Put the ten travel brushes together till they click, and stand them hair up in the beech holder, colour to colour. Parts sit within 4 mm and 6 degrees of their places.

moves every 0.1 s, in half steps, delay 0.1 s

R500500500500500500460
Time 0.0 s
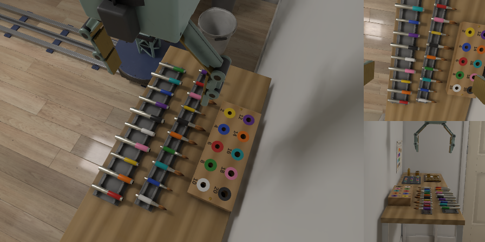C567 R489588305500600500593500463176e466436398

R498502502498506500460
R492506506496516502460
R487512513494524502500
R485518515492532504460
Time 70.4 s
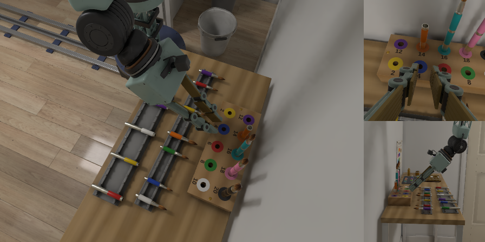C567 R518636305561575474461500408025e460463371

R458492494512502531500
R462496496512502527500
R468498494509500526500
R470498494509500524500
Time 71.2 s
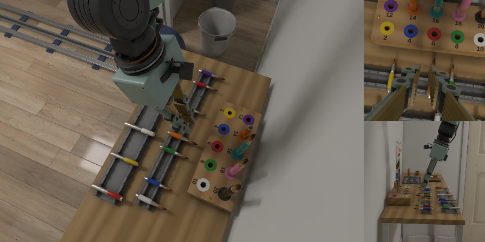C567 R502634303531594487460501408018e464455378

R477508491509500526500
R481512491510502528500
R483518491512502531500
R490520493512500527500
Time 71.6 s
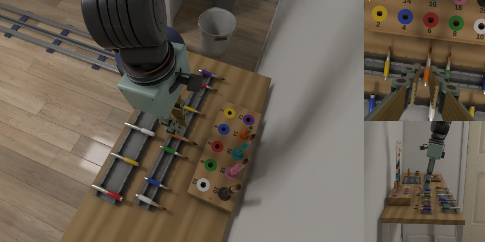C567 R497635302515599494460501409018e469458376

R494518494507500522500
R496512498
R500504500500500506500
hold
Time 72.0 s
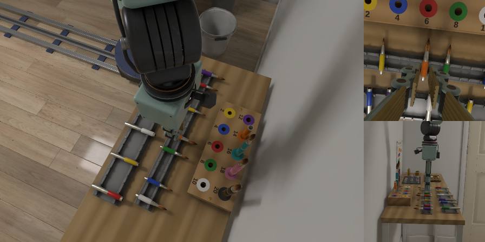C567 R496639301501600500459501409018e475464373

hold
R500518502
R500534502
R500542500
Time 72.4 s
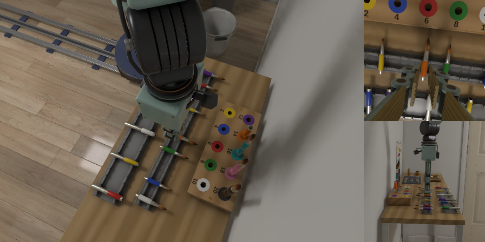C567 R496640301500600500459500409018e476464373

R500532500
R500522500
R500514500
R500506500
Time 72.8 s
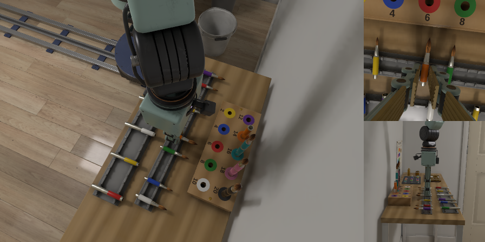C567 R496647301500600501459501409018e477469370

hold
hold
R500504500500500500491
R500504500500500500491
R500504500500500500491
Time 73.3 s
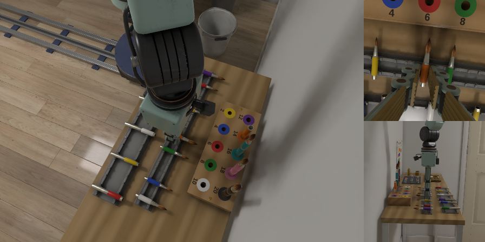C567 R496648301500600500459500409018e477469370

R500502500500500500486
hold
hold
R500500500
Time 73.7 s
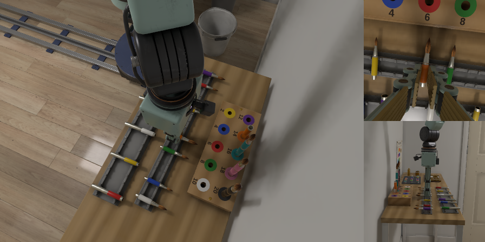C567 R496648301500600500459500409013e477469370

R500488502498500496500
R500474504495500490500
R498462508493500482500
R499460512491500474500
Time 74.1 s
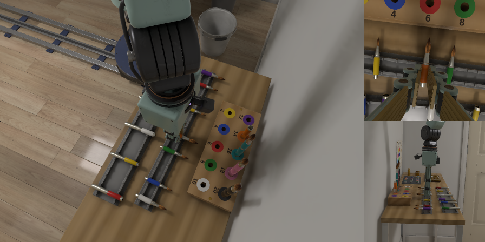C567 R496645301503600498459499409013e475466371

R501462512488500471500
R503464512490500472500
R505470510493498476500
R505472510493498476500
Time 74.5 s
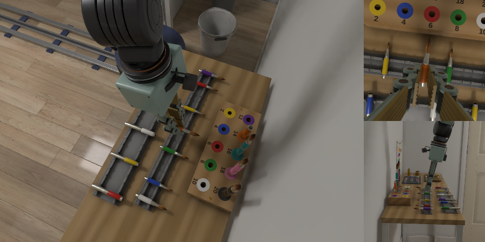C567 R496637304520598490459499409013e466457377

R507472510491500476500
R511474509491500474500
R513474509491498474500
R517474509491498474500
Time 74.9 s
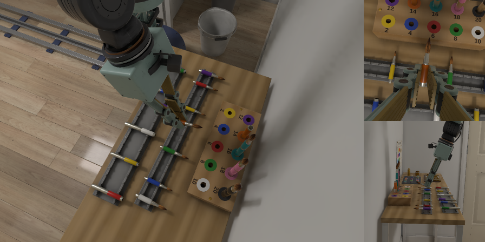C567 R498632306534592484459499409013e459452380

R523472509490498472500
R527470509488498469500
R534470504486498465500
R544468502486498461500
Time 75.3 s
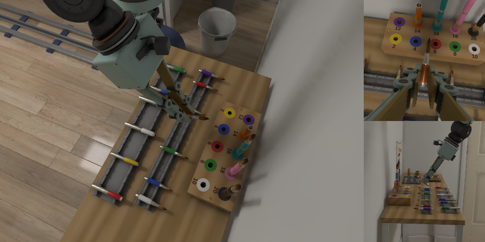C567 R502626308550583477460499408013e454450381

R552472497486498459500
R558474495484498459500
R562480491482498457500
R565482486482498457500
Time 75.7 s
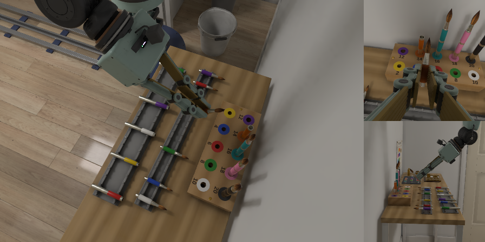C567 R512620308570565470460500408013e450455376

R567488482484498457500
R567492482484498457500
R565500482484500457500
R561504483481500455500
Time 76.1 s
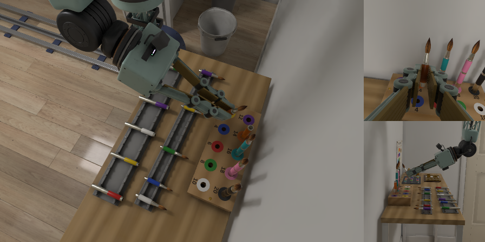C567 R526617304584541464461500408013e452469366

R553510485481500455500
R543514486482498457500
R530516492486498467500
R516516497491500476500
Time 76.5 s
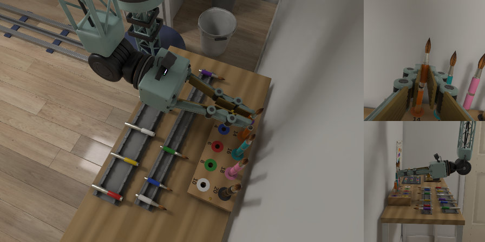C567 R536618300592512462461499408013e457492353

R508510502
hold
hold
hold
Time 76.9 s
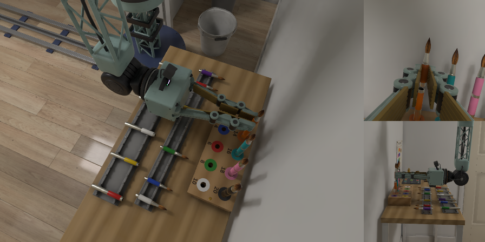C567 R539620300592500461461499408013e459503349

hold
R500500500
hold
R500502500
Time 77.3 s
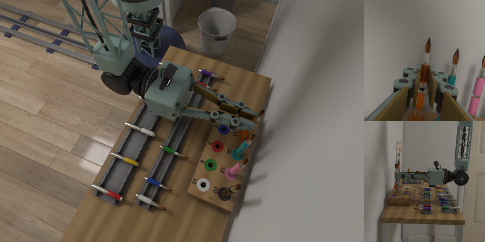C567 R539620300592500461461500408013e459503349

R500506500500500498500
R500510500
R500514500
R500514500
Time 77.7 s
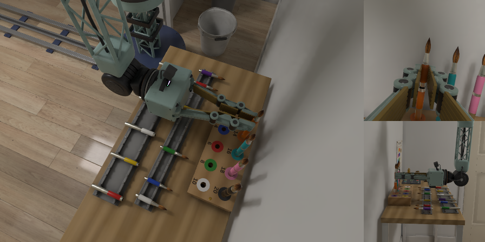C567 R539621300592500461461500408013e459504348

R500512500
R500512500
R500514500
R500514500
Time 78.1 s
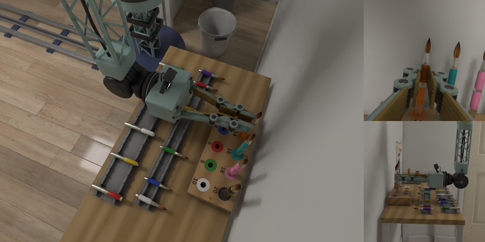C567 R539624300592499461461500408013e459507347

hold
hold
R502502500
R500498500
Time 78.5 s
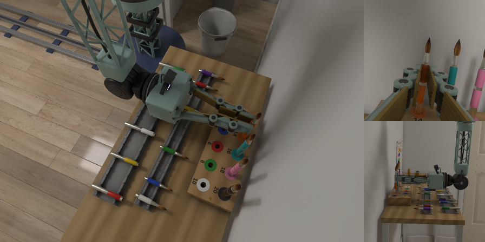C567 R539625300592499461461500408013e459509347

R500494500
R500490500
hold
hold
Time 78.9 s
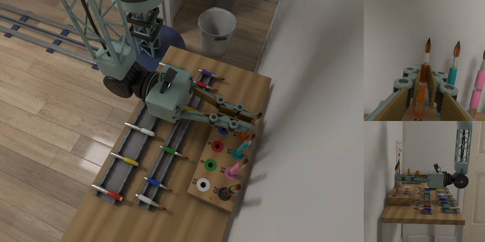C567 R539624300592500461461500408013e459507347

hold
R500506500
R500510500500500500512
R500508500
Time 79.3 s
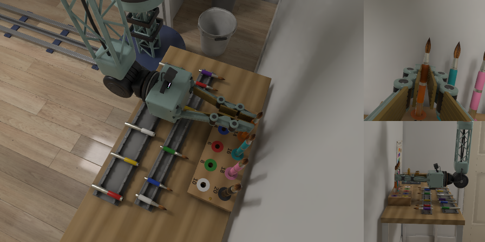C567 R539624300592500461461500408013e459507347

hold
hold
hold
hold
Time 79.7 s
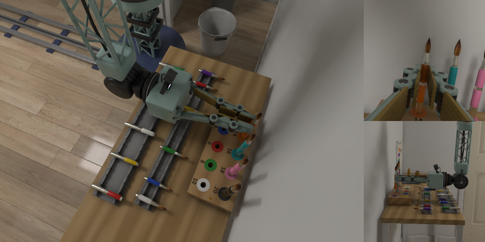C567 R539625300592500461461500408013e459508347

hold
hold
R498500500502500502500
R484496507505500512500
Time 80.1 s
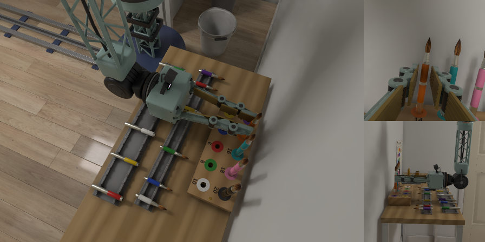C567 R539625300592500461461500408025e459508347

R469492514509500524500
R459486518514498533500
R459490516516498539500
R459490516516498541500
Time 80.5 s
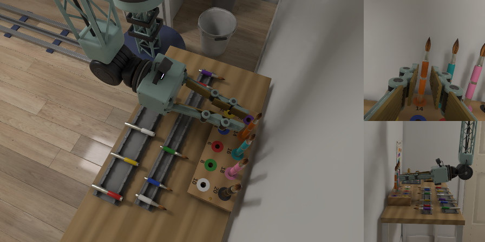C567 R532623302591517462461500408025e455495352

R459490518518498541500
R457492518518498541500
R455494521518500543500
R455496521518500543500
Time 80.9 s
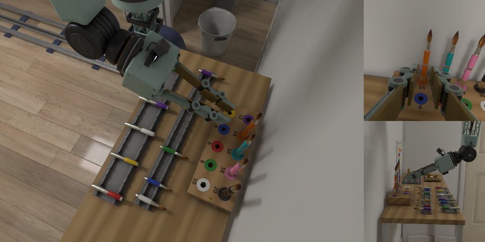C567 R524622306583545466462500408025e452472364

R453496521516500543500
R451500521516500543500
R451502525518500543500
R451506525518500543500
